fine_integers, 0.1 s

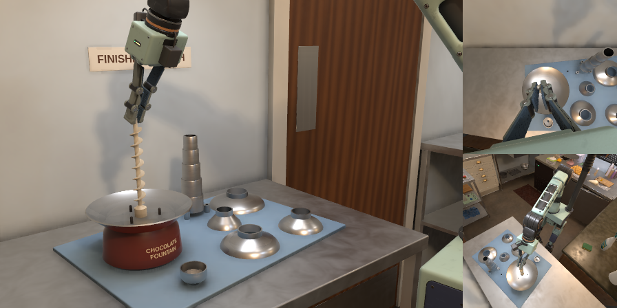R 675 187 318, 45 8 -89, 16 -99 -1, 8. Base. Camera -83 669 444, 69 -69 -24, -71 -71 -1
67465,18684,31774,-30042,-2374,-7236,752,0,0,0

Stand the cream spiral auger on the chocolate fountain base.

67465,18684,31774,-30082,-2403,-7336,2871,-22,-18,-4
